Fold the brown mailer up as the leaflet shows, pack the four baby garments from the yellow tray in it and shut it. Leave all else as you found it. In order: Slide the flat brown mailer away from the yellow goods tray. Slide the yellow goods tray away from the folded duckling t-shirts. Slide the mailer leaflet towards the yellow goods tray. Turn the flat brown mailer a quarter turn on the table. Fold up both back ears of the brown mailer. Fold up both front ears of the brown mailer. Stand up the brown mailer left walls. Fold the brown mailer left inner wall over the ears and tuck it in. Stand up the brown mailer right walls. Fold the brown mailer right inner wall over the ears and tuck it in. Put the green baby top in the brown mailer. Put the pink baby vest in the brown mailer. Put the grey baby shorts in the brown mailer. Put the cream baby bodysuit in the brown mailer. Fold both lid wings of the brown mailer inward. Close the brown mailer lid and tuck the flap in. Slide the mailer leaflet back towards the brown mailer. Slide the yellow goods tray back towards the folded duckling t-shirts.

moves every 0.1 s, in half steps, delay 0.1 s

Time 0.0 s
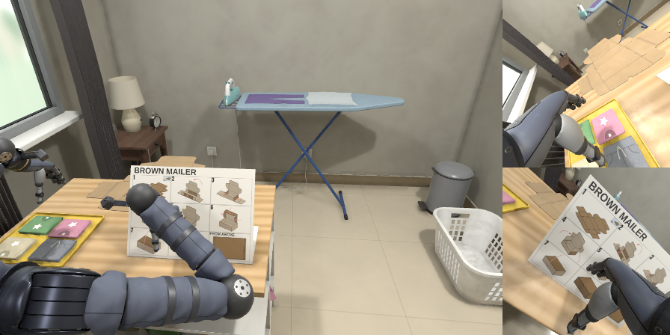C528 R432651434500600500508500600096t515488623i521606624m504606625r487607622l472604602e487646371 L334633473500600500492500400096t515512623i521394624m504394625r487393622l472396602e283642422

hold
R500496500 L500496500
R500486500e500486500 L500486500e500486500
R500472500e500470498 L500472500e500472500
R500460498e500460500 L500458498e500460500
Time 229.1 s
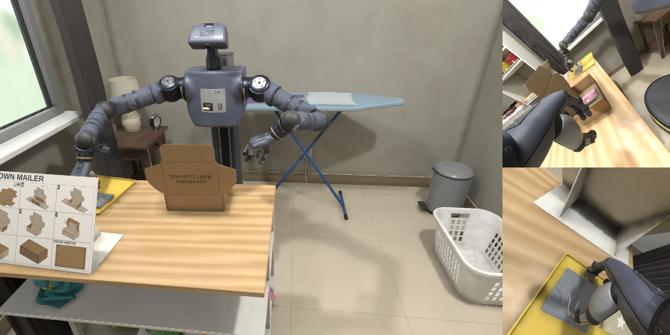C528 R334672529506598519470520407067t515506624i523588626m507588626r490540566l478539560e326613622 L505642532483598501598517492026t515474624i523433625m506433625r490460566l479461560e579623587

R501528506500498500500
R500518500504500499500
R499512496
R499512496500500500500m499500500
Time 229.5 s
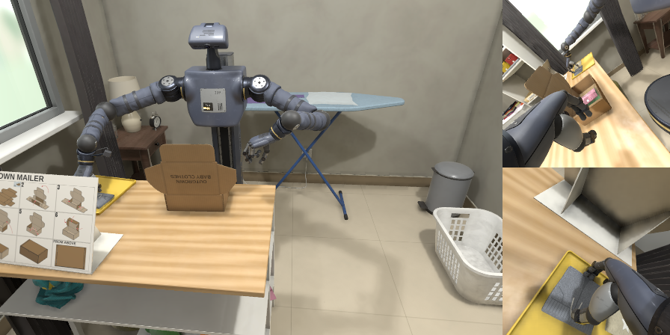C528 R334676529506598519471520407067t515506624i523588626m507588626r490540566l478539560e326615622 L505642532483598501598517492026t515474624i523433625m506433625r490460566l479461560e579623587

R498512498492500501500
R498514500489500504500i501501499m500501500
R500514502487500504500
R500514502489500504500
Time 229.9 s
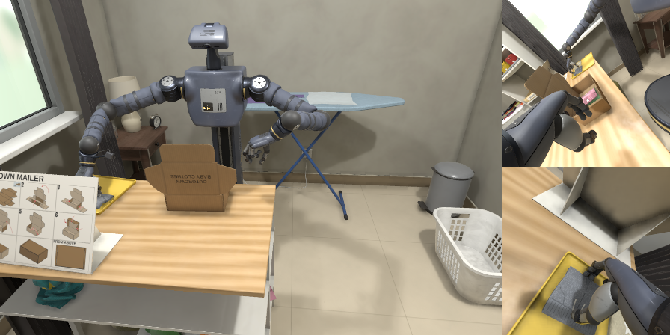C528 R333678528504599513471513405067t515506624i523588625m506588625r490540566l478539560e326615624 L505642532483598501598517492026t515474624i523433625m506433625r490460566l479461560e579623587

R500512500496500501500
R500510498504500499500i500499500
R500510498506500499500
hold
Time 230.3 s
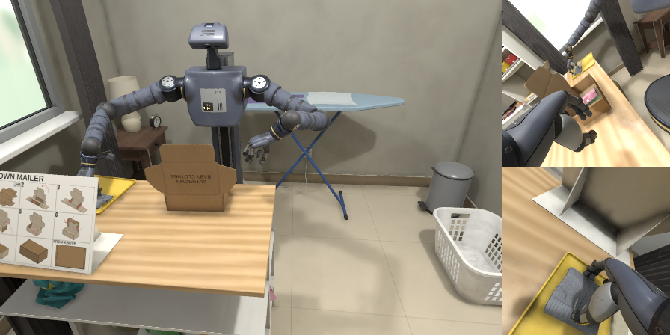C528 R333679528503599511470511405069t515505624i524588625m506589625r490540566l478539560e326616624 L505642532483598501598517492026t515474624i523433625m506433625r490460566l479461560e579623587

R498508500502500500500
Rt500502500m500499500
hold
Rt500503500
Rt500506500i500494500m500496500
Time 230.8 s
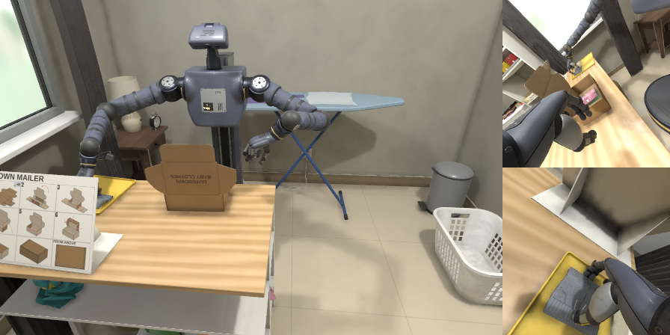C528 R333679528504599512471512405069t515504624i524588625m506588625r490540566l478539560e326616624 L505642532483598501598517492026t515474624i523433625m506433625r490460566l479461560e579623587

R501504504498500500500m500495500
R501504506496500501500i500494500m500495500
R501504506496500501500t500506500i500494500m500495500
R501504506t500506500m500495500
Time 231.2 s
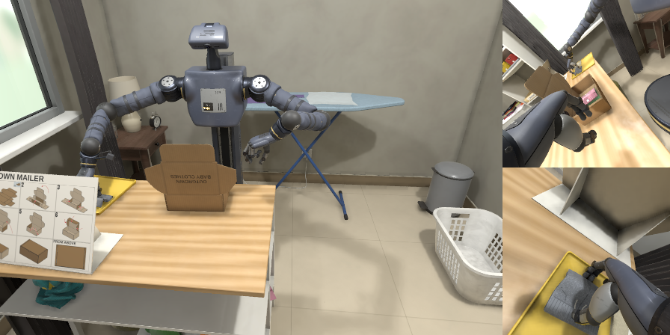C528 R333679528503599511470511405062t515506624i524583625m506584625r490540566l478539560e326616625 L505642532483598501598517492026t515474624i523433625m506433625r490460566l479461560e579623587

R501504506t500506500i500495500m500495500
R501506506t500506500i500495500m500495500
R501506506500500500500t500506500i500495500m500495500
R501506506502500500500t500506500i500496500m500495500
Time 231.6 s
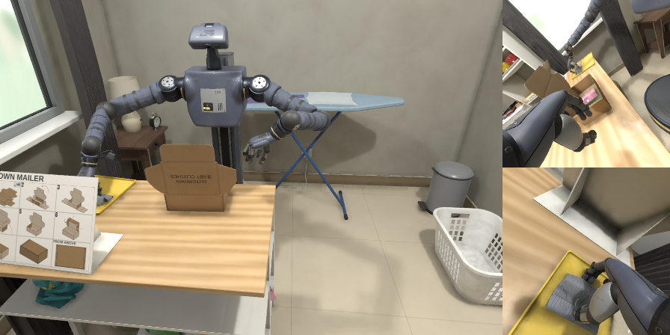C528 R334679529503599510470511405051t515511624i524576625m506577625r490540566l478539560e325615626 L505642532483598501598517492026t515474624i523433625m506433625r490460566l479461560e579623587

R501506506i500496500m500495500
R501506506502500500500t500505500i500496500m500495500
R501504508504500499500t500505500i500496500m500495500
R501504508504500499500t500505500i500496500m500495500
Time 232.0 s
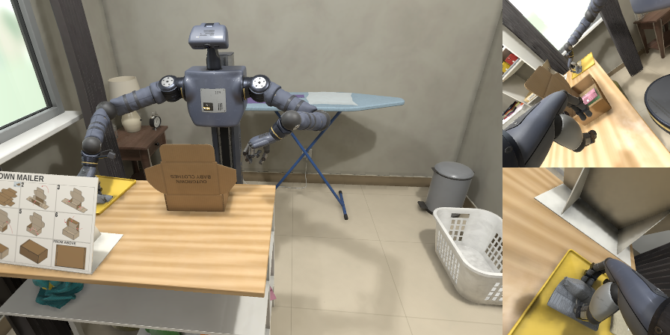C528 R334679530504599512471512405042t515514624i524571625m506571625r490540566l478539560e325615626 L505642532483598501598517492026t515474624i523433625m506433625r490460566l479461560e579623587

R501504506504500499500t500504501i500496501m500495500
R501504506504500499500t500504501i500496501m500495500
R501504506504500499500t500504500i500495500m500495500
R501504506504500499500t500505500i500493500m500494500
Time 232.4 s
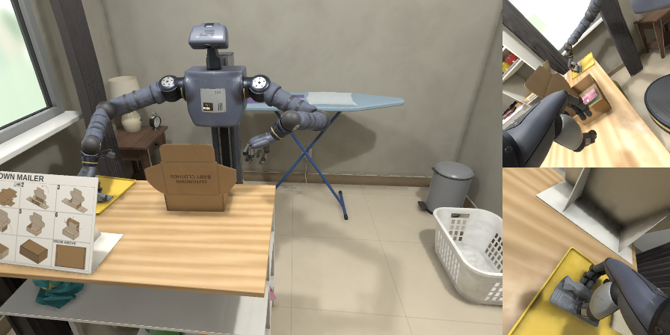C528 R334679532505599515471516406031t515520624i524567626m506566626r490540566l478539560e325615626 L505642532483598501598517492026t515474624i523433625m506433625r490460566l479461560e579623587

R501502506504500499500t500505500i500493500m500494500
R501500506504500499500t500505500i500494500m500494500
R501500506504500497500t500501500i500497499m500498499
R503498506504500497500t501513497i498493497m499494496r500500499l501501498
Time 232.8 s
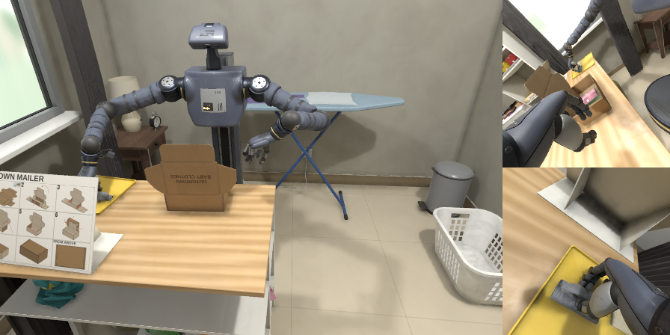C528 R335679533506598518471519406021t515524625i524560626m507560627r490540566l478539560e325615626 L505642532483598501598517492026t515474624i523433625m506433625r490460566l479461560e579623587

Rt502525492i497488495m499489494r500500497
Rt503533487i497484493m499485492l501500497
R500498500t503530489r500500497l501500497
Ri497483493m499484492r500500497
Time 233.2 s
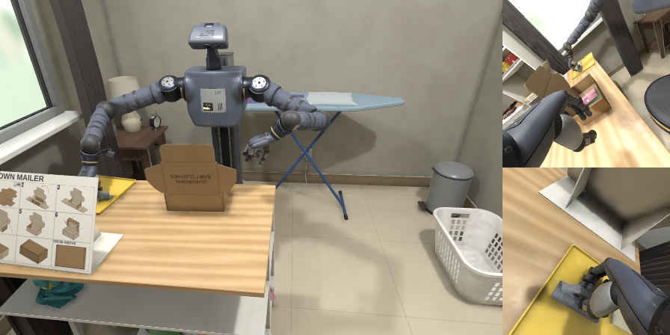C528 R335679534507598520471521407013t515530623i524558625m506559625r490540564l479539557e325614626 L505642532483598501598517492026t515474624i523433625m506433625r490460566l479461560e579623587

R500498498t503525491r500500497l501500498
Ri496483493r500500497l500500498
hold
Rt503526490r500501497l500500498
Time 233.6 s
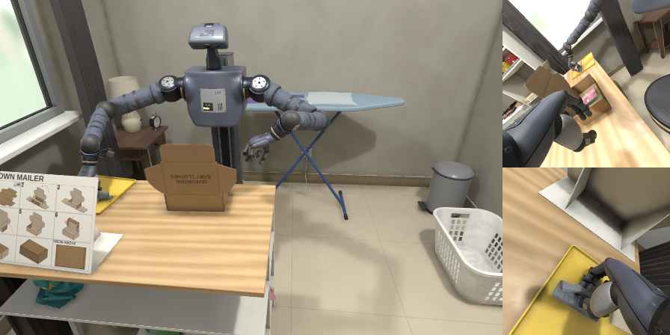C528 R335678533507598520471521407013t515531623i523558625m506558625r490540560l479539555e325614626 L505642532483598501598517492026t515474624i523433625m506433625r490460566l479461560e579623587

R500498502
R500490502r500501498l500501498
R500478500
R500456498
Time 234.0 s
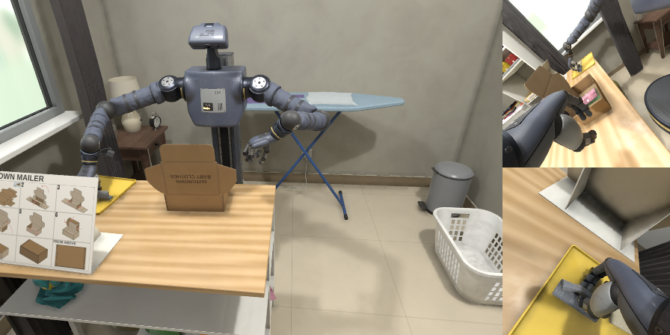C528 R335677534507598520471521407012t515531623i522559625m505558625r490541558l479540552e325614626 L505642532483598501598517492026t515474624i523433625m506433625r490460566l479461560e579623587

R498434500t502525491i499482493r500501499l500501499
R498416500e494470499
R500414500
R500444500r499501499
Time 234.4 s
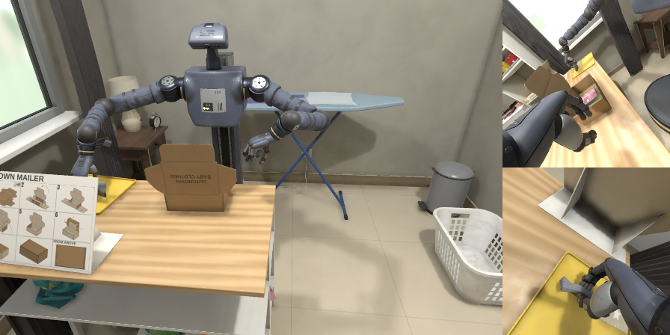C528 R335662533506598519471520407012t515531623i524558626m506558625r490542557l478541551e324608626 L505642532483598501598517492026t515474624i523433625m506433625r490460566l479461560e579623587

R500480502
R500498500502500500500
hold
hold
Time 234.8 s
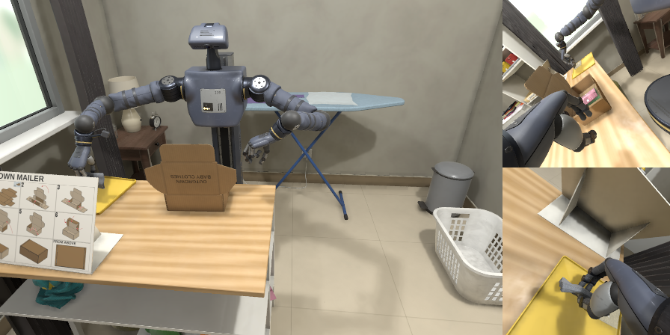C528 R335657534507598520471521407012t515531623i524558626m506558625r489543556l478541551e324608626 L505642532483598501598517492026t515474624i523433625m506433625r490460566l479461560e579623587

R508460501500494500500
R516426501498488500500
R531434502496478499500
R543466504497468496500
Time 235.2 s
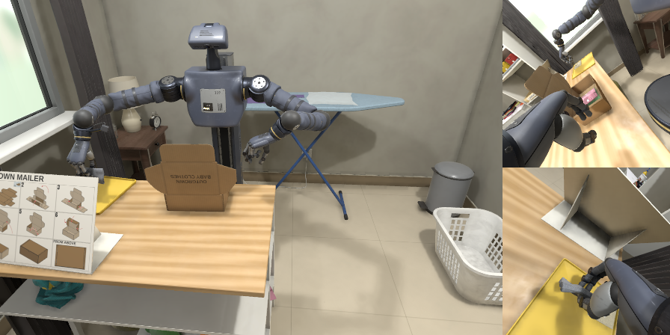C528 R337647534505598519477520405012t515531623i524558626m506558625r489543556l478541551e323606626 L505642532483598501598517492026t515474624i523433625m506433625r490460566l479461560e579623587

R547484502497464496500
R547492502495464497500
R547494504495462497500
R547496504497464496500
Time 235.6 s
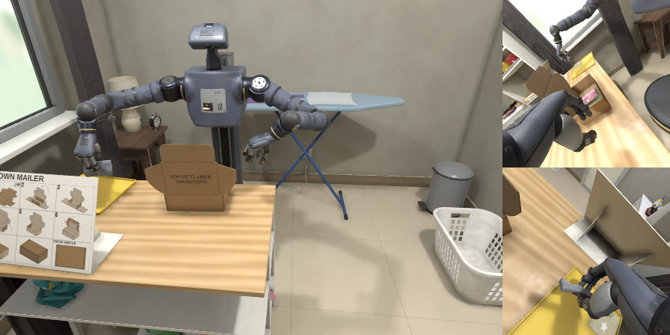C528 R348644534502598517504517402012t515531623i524558626m506558625r489543556l478541551e323606625 L504643532483598501598517492026t515474624i523433625m506433625r490460566l479461560e579623587

R549498503497464496500
R549500503495464497500
R547500504495464497500
R547500504495464497500
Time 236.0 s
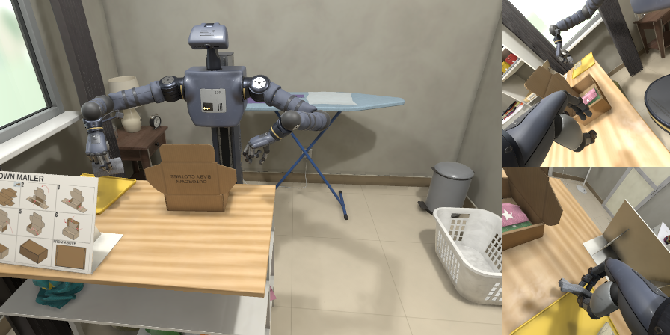C528 R358643535500599515531514406012t515531623i524558626m506558625r489543556l478541551e324607623 L505642532483598501598517492026t515474624i523433625m506433625r490460566l479461560e579623587

R547500504497464496500e504500487
R547500502497464496500
R547498502495464497500
R547500504495464497500
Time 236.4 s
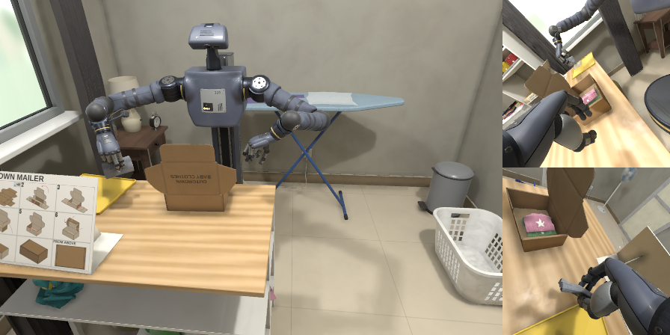C528 R368643535498599512556511418012t515531623i524558626m506558625r489543556l478541551e325608620 L505642532483598501598517492026t515474624i523433625m506433625r490460566l479461560e579623587

R547500504495464497500
R547500504497464496500
R547500504497464496500
R547500504497464496500t503525491i496482492m500484491l500501500
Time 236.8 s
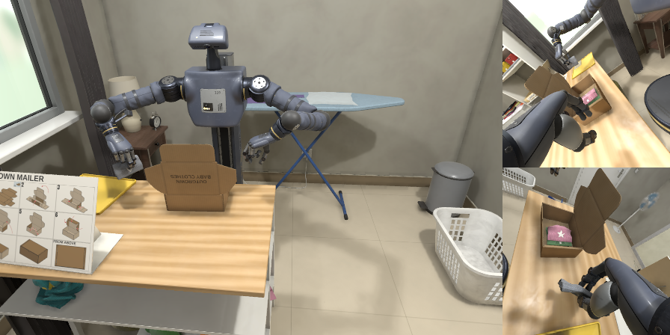C528 R378643536498600508575507434012t515531623i524558626m506558625r489543556l478541551e327610616 L505642532483598501598517492026t515474624i523433625m506433625r490460566l479461560e579623587

R549500503495464497500
R553500502495464497500
R557500500497464496500
R560500497497464496500
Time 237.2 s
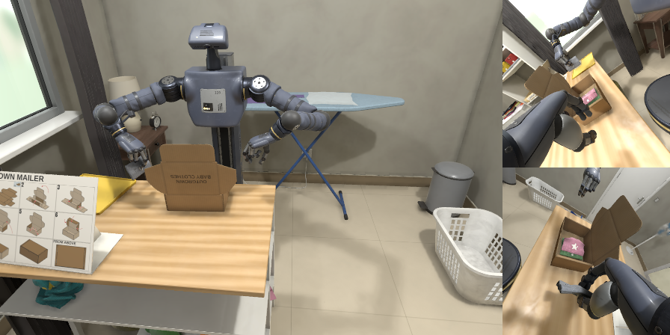C528 R389643536498600505590504457012t515531623i524557625m510558625r489543556l478542551e331613609 L505642532483598501598517492026t515474624i523433625m506433625r490460566l479461560e579623587

R572502495495464497500
R582502493495466497500
R593502487498474498500e548506440
R600504480498482498500e554502437
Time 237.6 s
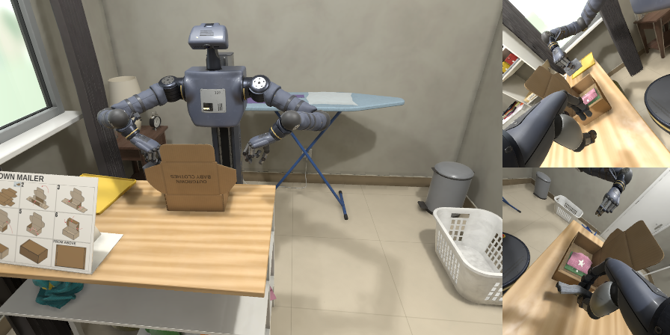C528 R407644535500600501599500485012t515531623i524557625m510558625r489543556l478542551e341616595 L505642532483598501598517492026t515474624i523433625m506433625r490460566l479461560e579623587

R601510475498490498500t504525491m495484491
R597518474
R571544479
R544568486
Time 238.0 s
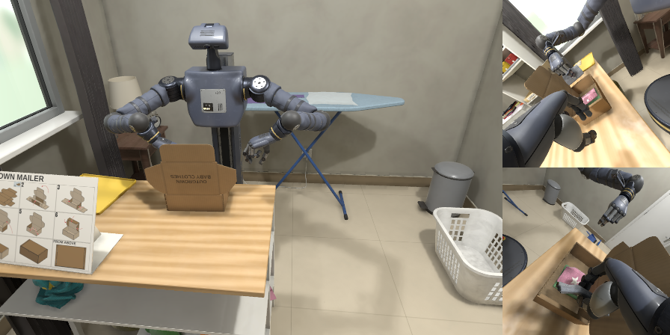C528 R428647529500600500600500492012t516531623i524557625m509558625r489543556l478542551e354619584 L505643532483598501598517492026t515474624i523433625m506433625r490460566l479461560e579623587

R519576494
R506568499
R506550501500500498500
R514532499499500496500
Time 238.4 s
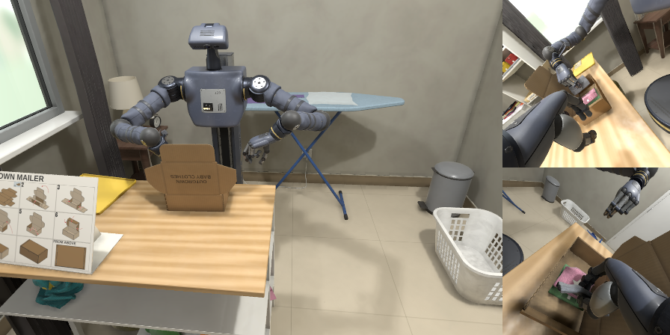C528 R432661528500600501600500491012t516530623i524557625m509558625r489543556l478542551e356625585 L505642532483598501598517492026t515474624i523433625m506433625r490460566l479461560e579623587

R520520498499500492500
R522514498497500486500
R520514498497500482500
R518516499498500478500e499522514
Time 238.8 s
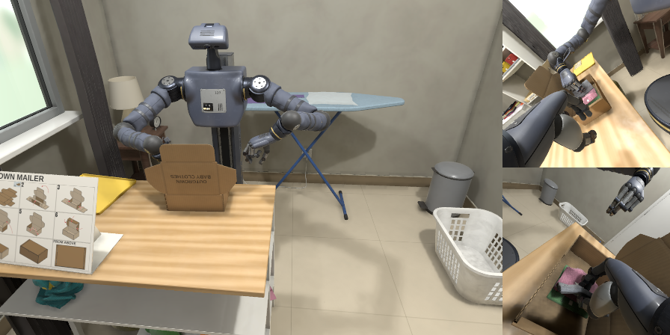C528 R437667527508600500599492491012t516531623i524557625m509558625r489543556l478542551e358630586 L505642532483598501598517492026t515474624i523433625m506433625r490460566l479461560e579623587

R514518501498500476500t505525491i496484492m496483491
R508522501497500474500
R504522499499500474500m498486493
R498520500500500478500i498484493m500488493
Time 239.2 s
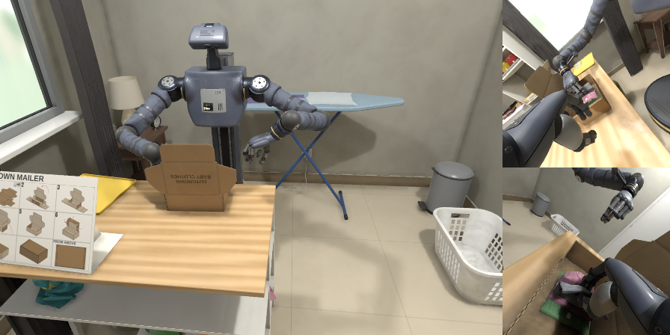C528 R441669527524597498597475492008t516532623i522556624m505555624r489543556l478542551e358635589 L505642532483598501598517492026t515474624i523433625m506433625r490460566l479461560e579623587

R498518502500500488500
R502518502
Rt503523492m498486493
hold
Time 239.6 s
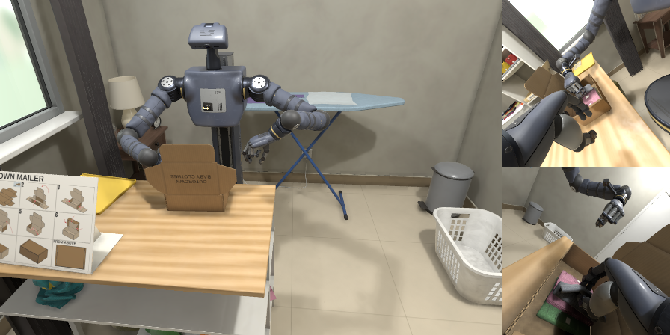C528 R441669527534594496594466492010t517532623i523557625m507556624r489543556l478542551e358638592 L504642532483598501598517492026t515474624i523433625m506433625r490460566l479461560e579623587

Rt502517495i498487495m500489495
Rt501506499i500495499m501496498
R504518499t501499500i500501500m501501500
Rt500499499i500501499m501502499
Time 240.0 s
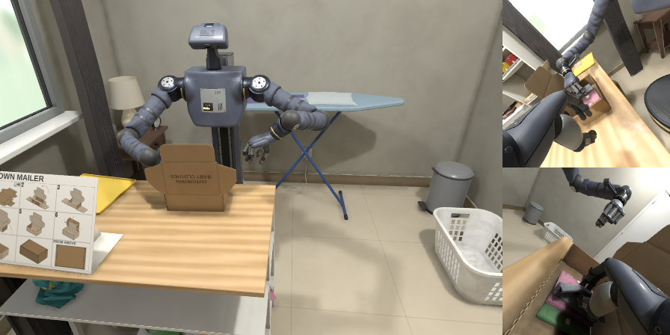C528 R442669527534594497594466492013t516531623i523559626m505558625r489543556l478542551e358638592 L505642532483598501598517492026t515474624i523433625m506433625r490460566l479461560e579623587

R500516502t500498500i499501499m501501499
R498512502t500496500i499500499m501500498
R500510502t500486502i500511499m500512499r500498504l501498503
R500508502t499474502i500520499m500517499r500499504l501497504
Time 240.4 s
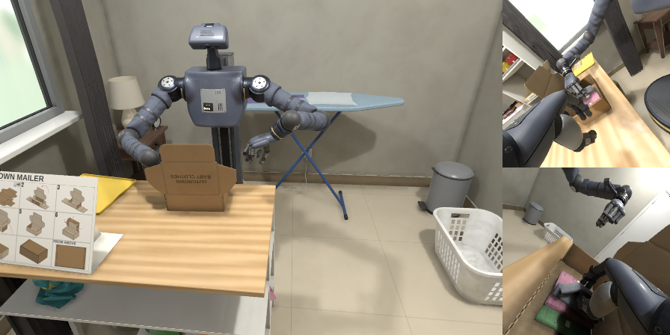C528 R442670527534594497594466492021t516529623i523565626m507564625r489543556l478542551e359639592 L505642532483598501598517492026t515474624i523433625m506433625r490460566l479461560e579623587

R500504502t499467500i500527498m499527499r501498507l500499503
R500502500t499475499i500515500m500516500l500500502
R502496500t499496499i501505500m500507500r500500504l501498503
Rt499507501i501498501r500500502l501498503
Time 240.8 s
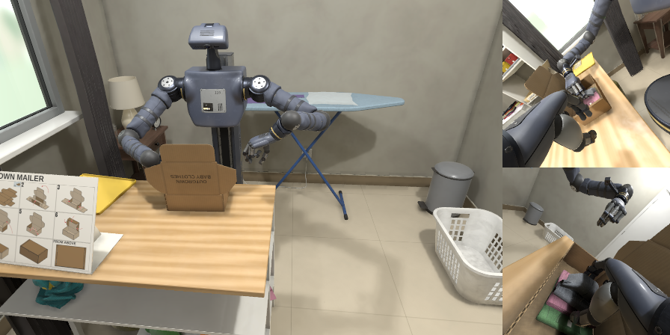C528 R443671527534594497594466492078t515497623i523590625m506589625r490540563l478540555e359639592 L505642532483598501598517492026t515474624i523433625m506433625r490460566l479461560e579623587

R500496500t500508501r500500502l501499503
R500496500500500502500
R502494500501500504500r500500501
R504490501500500510500t500501500l500501501
